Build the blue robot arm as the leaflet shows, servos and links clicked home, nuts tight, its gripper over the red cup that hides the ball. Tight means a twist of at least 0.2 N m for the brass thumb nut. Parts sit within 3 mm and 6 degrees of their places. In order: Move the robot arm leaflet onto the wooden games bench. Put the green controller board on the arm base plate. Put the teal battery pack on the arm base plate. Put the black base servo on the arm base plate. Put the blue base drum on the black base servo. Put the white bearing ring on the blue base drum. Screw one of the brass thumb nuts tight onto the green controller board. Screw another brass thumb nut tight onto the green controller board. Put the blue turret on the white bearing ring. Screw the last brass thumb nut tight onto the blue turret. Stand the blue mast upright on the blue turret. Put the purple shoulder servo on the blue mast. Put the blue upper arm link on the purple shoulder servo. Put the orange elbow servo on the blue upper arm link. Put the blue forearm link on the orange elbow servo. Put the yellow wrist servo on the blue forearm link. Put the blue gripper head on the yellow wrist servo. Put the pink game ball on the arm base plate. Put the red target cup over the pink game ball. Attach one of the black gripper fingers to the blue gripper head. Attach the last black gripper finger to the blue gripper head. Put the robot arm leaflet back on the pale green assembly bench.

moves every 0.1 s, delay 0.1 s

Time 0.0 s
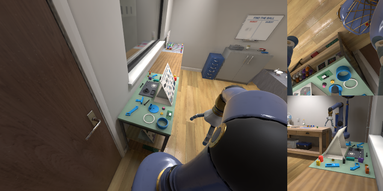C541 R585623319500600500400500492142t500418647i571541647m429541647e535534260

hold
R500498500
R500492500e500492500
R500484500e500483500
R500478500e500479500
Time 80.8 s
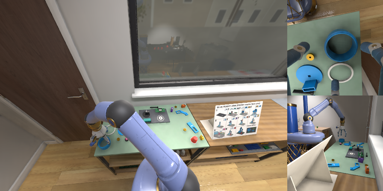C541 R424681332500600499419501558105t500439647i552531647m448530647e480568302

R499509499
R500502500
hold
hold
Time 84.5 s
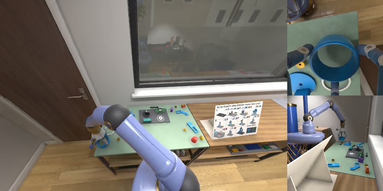C541 R421687333500600500419500558086t500447647i544525647m456525647e477573304

R501440500500504499500i493496500m507497500
R500439500499504499500t500504500i494497500m506497500
R500440500499504499500i493496499
R500438501500505500500t500505499i492495499m507496499
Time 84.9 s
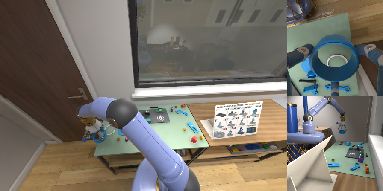C541 R421661332499600500422500562087t500447647i544525647m456525647e485561299

R501439502500505500500t500506499i491495499m509495499
R505440505500505499500
R511443510499506499500i493496499m507497499
R522451519499506499500t500504500i494497499m506498499
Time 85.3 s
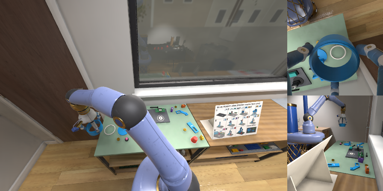C541 R422635333499600500427499568086t500447646i544525647m456524647e491554294

R533462529500506499500t500503501i496498500m504498500
R540477535500506500500t500502500i496498500m503498500
R544489538500506500500
R547495540500506499500t500506499i492495499m508496499
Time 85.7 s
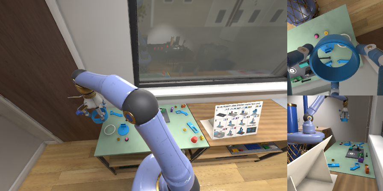C541 R434618344499600500433500574087t500447647i545525647m456525647e499549295

R547497539500506499500t500508500i489494499m510495499
R547498540500506500500i490494499
R547498540500506500500t500505500i492495500m507496500
R547498539500506499500t500504500i494496500m505497500
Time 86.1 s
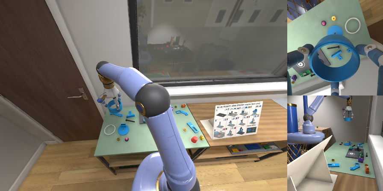C541 R458616364499600500441500581086t500448647i544525646m456525646e509548301

R546498539500506499500t500503500i495497500m504498500
R547499540500506500500
R547499540501506500500t500505500i494496500m506497500
R547499540501506500500t500506499i492495499m508496499
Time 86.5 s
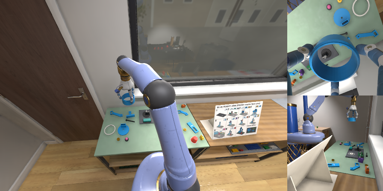C541 R475616379499600499447501585087t500447647i544525647m456525647e513550307

R546500538500506500500i491495499m509495499
R545508538500506499500t500506500m508495499
R543518536501506499500t500505500i493496499m506496499
R534534529501506500500t500503500i495497500m505498500
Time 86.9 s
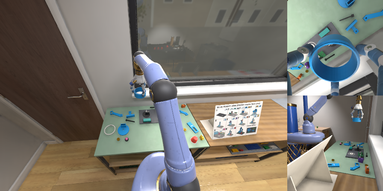C541 R496617396499600499455501589086t500447646i544525647m456525646e518557319

R524547520501506500500i496497500m504499500
R512555511501505500500e498511510
R504559503501505500500t500505500i494496500m506497500
R500561500501505499500t500506500i492495499m507496499
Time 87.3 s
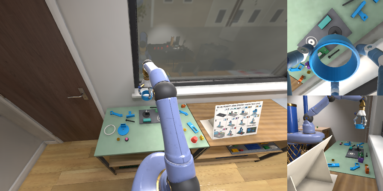C541 R507636406499600499463501593087t500447647i545525647m456525647e520565326

R499561499500505500500
R499560499500504500500
R499557498501504500500t500505500i493496500
R498551498501503500500t500504500i494497500m505497500
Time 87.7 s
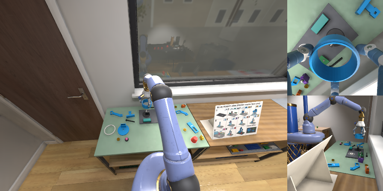C541 R507662406500600499470501595087t500447647i544525647m456525646e519572331

R498545499501503500500
R499539499
R500532499500501500500t500506500i492496499m507496500
R500524499500501500500i492495499
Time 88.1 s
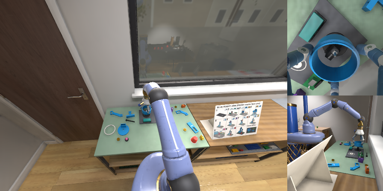C541 R507683406500600499474501596087t500447647i544525647m456525646e517580336

R500518500m508496499
R500510500
Ri493495499m507497499
hold
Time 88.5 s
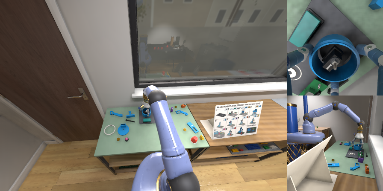C541 R507691406500600499475501597086t500447647i544525647m456524646e517585338

Rt500505500i493496500m506497500
R500500500i494496500
R499502500
R499504500i492496499
Rt500506499i491495499m507496499
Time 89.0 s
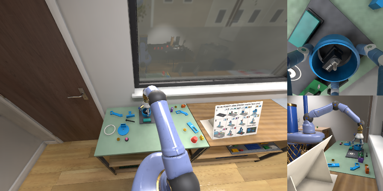C541 R507691406500600499475501597087t500447647i545525647m456525647e517585339

R500501500m508496499
hold
Rt500505500i493496500m506497500
R500500500501500501500t500503500i495497500m504498500
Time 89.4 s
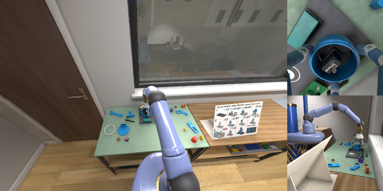C541 R507692406500600499475501597086t500447646i544525647m456525647e517586339

Rt500502500i496497500m503499500
R501501500t500503500m504498500
Rt500505500i494496499m506497499
Rt500506500i492495499m508496499
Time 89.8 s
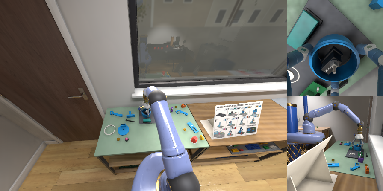C541 R507693406499600500475500597087t500447646i545525647m456525647e517585339

Rt500507500i491495499
Rt500506500i492496500m507496500
Rt500504500i494496500m505497500
R500501500i494496500
R500503500
R500504500t500505500i493496500m506496500
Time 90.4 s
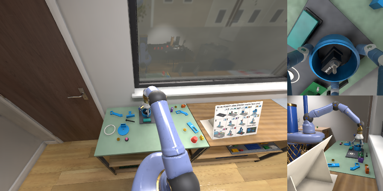C541 R507693406499600500475500597087t500447647i545525647m456525647e517586339

R500504500t500506500i492495499m507496499
R500503500
R500503500
R500504500
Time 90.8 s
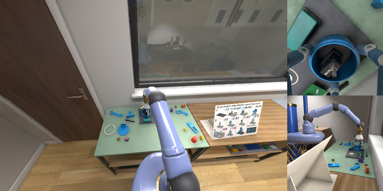C541 R507695406499600500475500597086t500447647i544525647m456524646e517587339

R500500500t500505500i494496500m506497500
Rm505498500
hold
hold
